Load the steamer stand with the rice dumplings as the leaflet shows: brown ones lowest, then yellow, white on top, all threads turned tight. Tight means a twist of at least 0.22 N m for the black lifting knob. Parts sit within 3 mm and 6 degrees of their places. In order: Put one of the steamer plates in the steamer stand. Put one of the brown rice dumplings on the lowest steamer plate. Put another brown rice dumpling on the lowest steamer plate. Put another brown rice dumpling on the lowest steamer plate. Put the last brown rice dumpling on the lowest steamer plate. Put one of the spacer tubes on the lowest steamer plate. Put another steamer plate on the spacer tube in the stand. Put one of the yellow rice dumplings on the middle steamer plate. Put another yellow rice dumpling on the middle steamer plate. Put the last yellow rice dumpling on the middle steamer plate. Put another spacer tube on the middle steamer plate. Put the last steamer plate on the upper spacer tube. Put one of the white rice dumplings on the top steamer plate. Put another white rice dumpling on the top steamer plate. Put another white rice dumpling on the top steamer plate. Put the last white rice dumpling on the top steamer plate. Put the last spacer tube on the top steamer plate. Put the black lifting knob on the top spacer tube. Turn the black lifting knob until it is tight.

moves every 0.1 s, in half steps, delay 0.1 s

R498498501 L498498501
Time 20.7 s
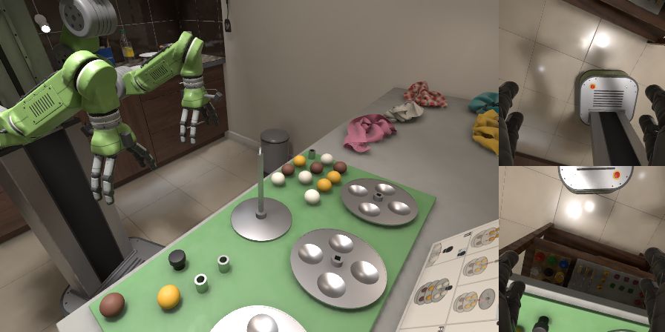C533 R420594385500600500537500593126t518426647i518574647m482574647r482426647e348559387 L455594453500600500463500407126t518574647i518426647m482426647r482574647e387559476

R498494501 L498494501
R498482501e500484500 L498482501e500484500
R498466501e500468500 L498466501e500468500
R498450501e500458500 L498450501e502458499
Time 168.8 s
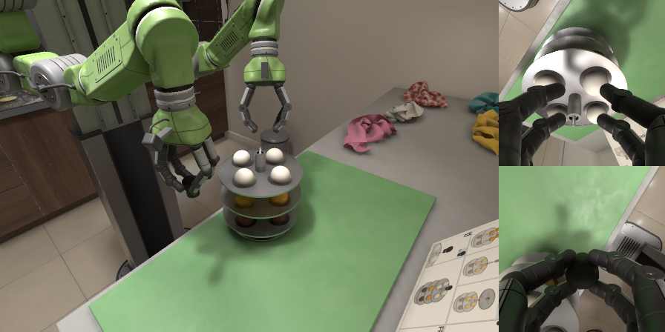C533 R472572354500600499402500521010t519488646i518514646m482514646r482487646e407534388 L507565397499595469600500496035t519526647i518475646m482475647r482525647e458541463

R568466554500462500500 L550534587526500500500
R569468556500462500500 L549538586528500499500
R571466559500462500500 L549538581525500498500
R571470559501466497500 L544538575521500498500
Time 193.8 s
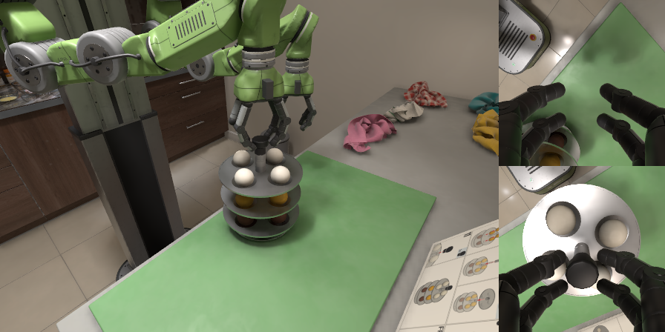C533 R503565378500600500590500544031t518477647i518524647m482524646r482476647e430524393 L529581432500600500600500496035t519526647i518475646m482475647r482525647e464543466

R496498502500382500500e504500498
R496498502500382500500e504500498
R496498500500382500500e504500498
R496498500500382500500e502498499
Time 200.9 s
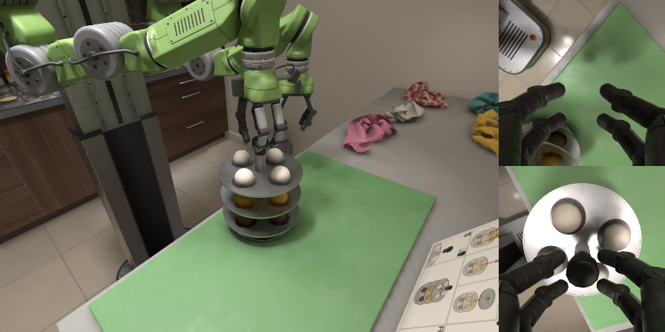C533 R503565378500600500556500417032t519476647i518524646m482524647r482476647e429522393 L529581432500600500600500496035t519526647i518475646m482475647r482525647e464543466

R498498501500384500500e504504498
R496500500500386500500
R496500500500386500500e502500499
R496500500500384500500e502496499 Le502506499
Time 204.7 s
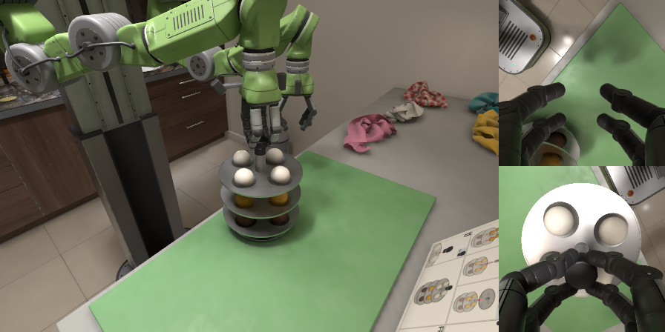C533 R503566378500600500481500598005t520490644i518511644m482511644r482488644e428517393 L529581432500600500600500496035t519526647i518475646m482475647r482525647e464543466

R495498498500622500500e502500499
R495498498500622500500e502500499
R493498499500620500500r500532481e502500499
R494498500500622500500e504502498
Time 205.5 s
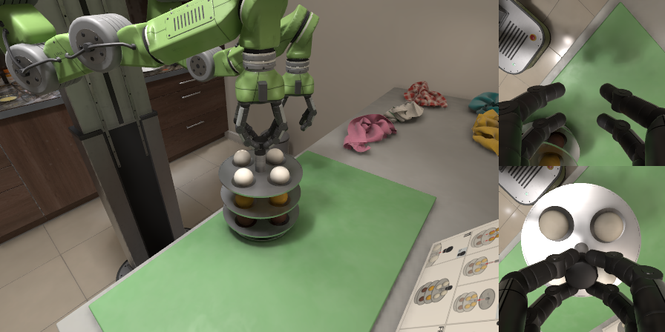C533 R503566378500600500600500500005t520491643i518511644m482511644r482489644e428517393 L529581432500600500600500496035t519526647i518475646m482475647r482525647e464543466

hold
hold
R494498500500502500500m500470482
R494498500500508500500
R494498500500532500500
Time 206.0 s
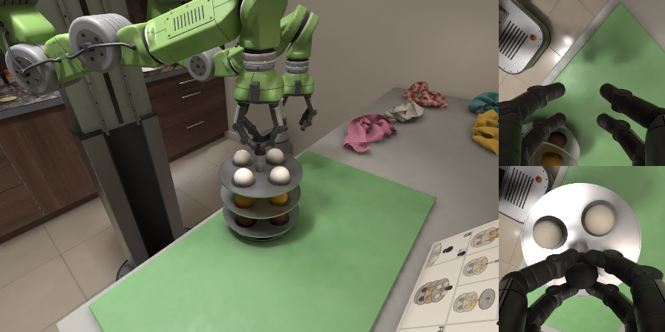C533 R503566378500600500598500479005t520491644i518511644m482511644r482489644e428517393 L529581432500600500600500496035t519526647i518475646m482475647r482525647e464543466

R494498500500552500500e502500499
R494498500500542500500t498520489i500468481m500468481r500532481
hold
hold
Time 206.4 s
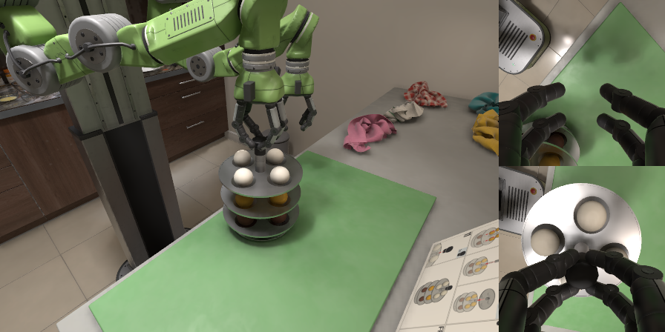C533 R503566378500600500590500456005t520491644i518511644m482511644r482490644e428517393 L529581432500600500600500496035t519526647i518475646m482475647r482525647e464543466

hold
R496496502500502500500t499517491i500472484m500472484r500528484
R496496502500500500500t499504498i500488494m500488494r500512494
Rt499489502i500507501m500507501r500492501
R494494502t499484503i500514502m500515502r500485502
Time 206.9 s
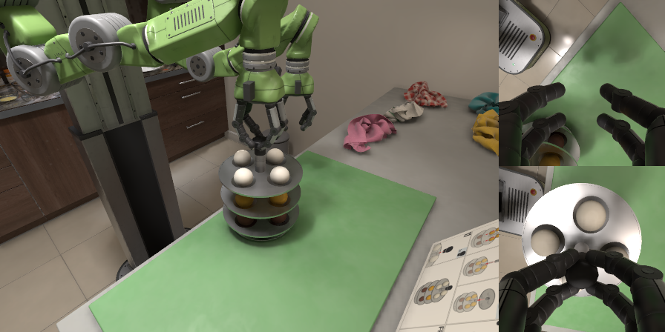C533 R503566378500600500590500456006t520490644i518512644m482512644r482489645e428517393 L529581432500600500600500496035t519526647i518475646m482475647r482525647e464543466

Rt499483503i500516502m500516502r500483502
R496496500t499490502i500514502m500513502r500486502
R497494499t499497501i500505501m500504501r500495501
R497492499t499501500i500500501r500501500
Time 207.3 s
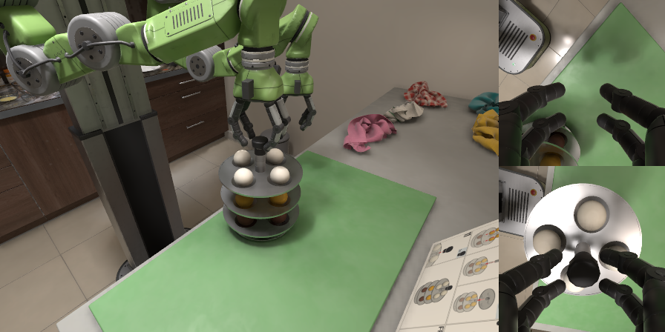C533 R503565378500600500589500455039t519472647i518528647m482528647r482472647e428517393 L528581432500600500600500496035t519526647i518475646m482475647r482525647e464543466

R498488501i500498500m500498500r500502500
R497484499
R495478493
R491474484
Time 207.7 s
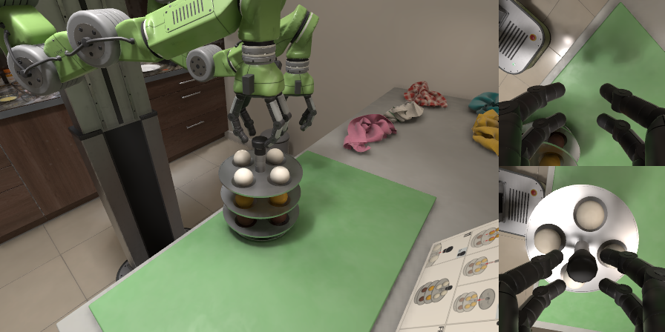C533 R503563378500600500589500455037t518474647i518527647m482526647r482474647e429515393 L529581432500600500600500496035t519526647i518475646m482475647r482525647e464543466

R485476465
R481482445
R477488425
R474490413
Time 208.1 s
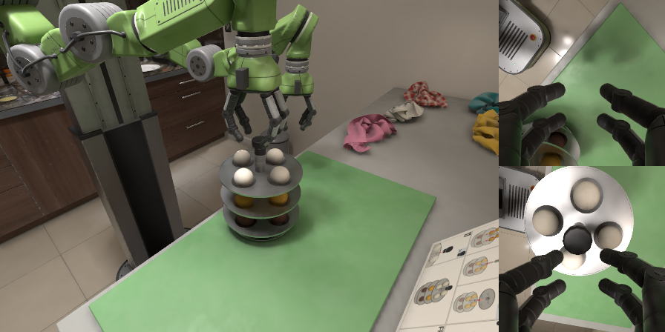C533 R500558369500600500589500455037t518474647i518527647m482526647r482474647e428513390 L529581432500600500600500496035t519526647i518475646m482475647r482525647e464543466

R473494409
R473496416
R477496429
R481496445
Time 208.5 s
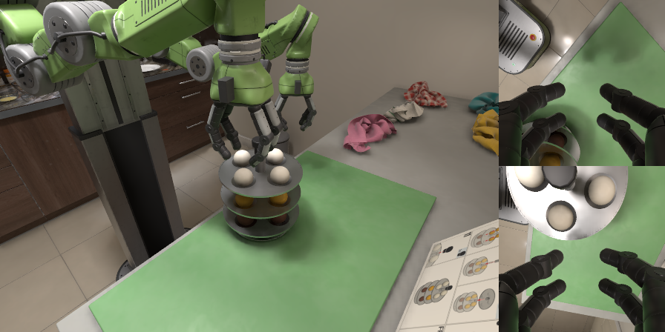C533 R495557351500600500589500455037t518474647i518527647m482526647r482474647e427512382 L529581432500600500600500496035t519526647i518475646m482475647r482525647e464543466

R486496462
R491496478
R494498492
hold
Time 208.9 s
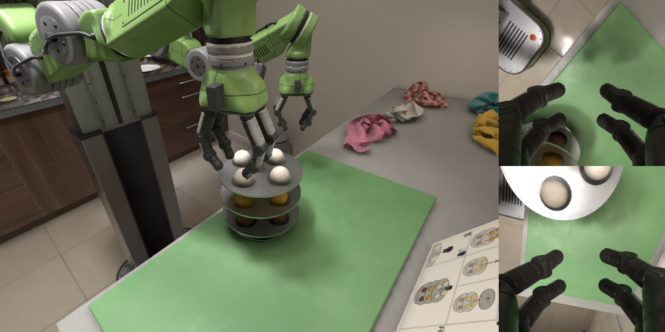C533 R493557343500600500589500455037t518474647i518527647m482526647r482474647e426512378 L528581432500600500600500496035t519526647i518475646m482475647r482525647e464543466

R498500501
hold
hold
hold
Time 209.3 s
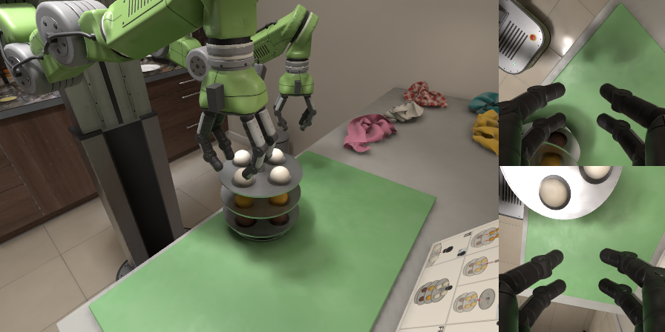C533 R493557343500600500589500455037t518474647i518527647m482526647r482474647e426512378 L529581432500600500600500496035t519526647i518475646m482475647r482525647e464543466

hold
hold
hold
hold
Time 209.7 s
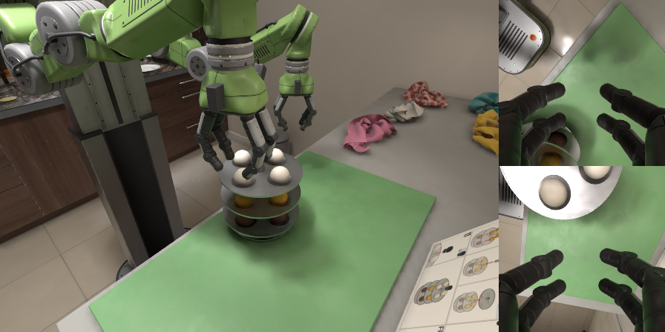C533 R493557343500600500589500455037t518474647i518527647m482526647r482474647e426512378 L529581432500600500600500496035t519526647i518475646m482475647r482525647e464543466

hold
hold
hold
hold
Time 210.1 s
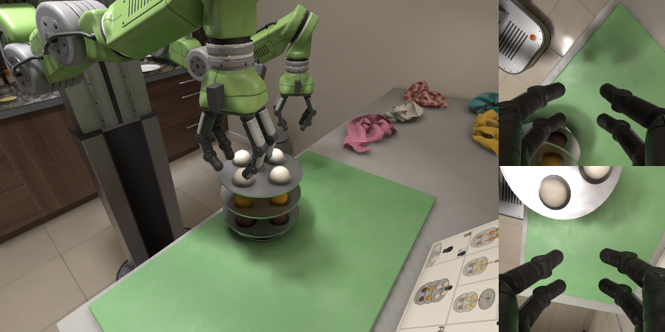C533 R493557343500600500589500455037t518474647i518527647m482526647r482474647e426512378 L529581432500600500600500496035t519526647i518475646m482475647r482525647e464543466

done
